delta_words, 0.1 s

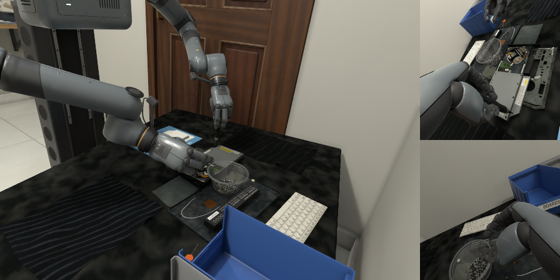R 8 334 573, 72 50 48, 55 -1 -83, 8, tips 17 29 123, 25 63 125, 6 44 75, -13 40 66. L 52 348 857, 3 100 1, -28 0 96, 8, tips 16 -34 123, 25 -58 124, 6 -59 124, -14 -43 56. Base. Camera 960, 3 44 90, 100 -7 0

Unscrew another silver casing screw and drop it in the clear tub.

R right 0 open 1t499501501i500500500m500500500r500500500 L left 1 down 1 near 1 ccw 26 tipright 1 close 8t506464482i499519491m500519489r500500500 B500500500
